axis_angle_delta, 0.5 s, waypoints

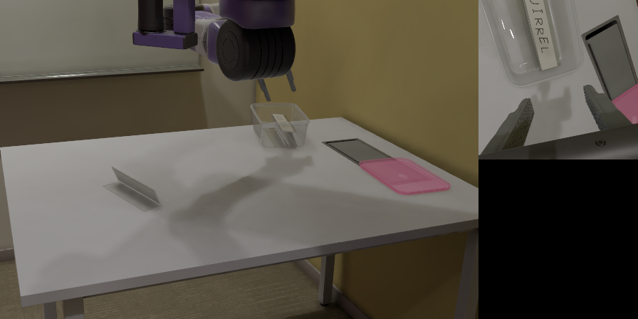R 454 -647 189, -32 -18 -93, -81 -45 36, 70. Camera -101 1165 645, 33 -88 -34, -93 -36 3

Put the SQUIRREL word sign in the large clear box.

done
